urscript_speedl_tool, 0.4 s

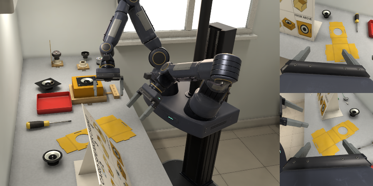R -112 707 1318, 10 67 -74, -99 0 -14, 110. L 16 712 1179, -63 70 -34, -47 1 88, 110. Base. Camera 854, 2 47 88, 100 -5 0

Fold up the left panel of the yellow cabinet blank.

speedl(in_tool([-0.040, -0.019, 0.066, -0.01, -0.02, 0.02]), a=5) # right
rq_move(93) # right
speedl(in_tool([-0.046, 0.016, 0.046, 0.04, 0.02, -0.12]), a=5) # left
rq_move(93) # left
set_base([0.000, 0.000, 0.000])
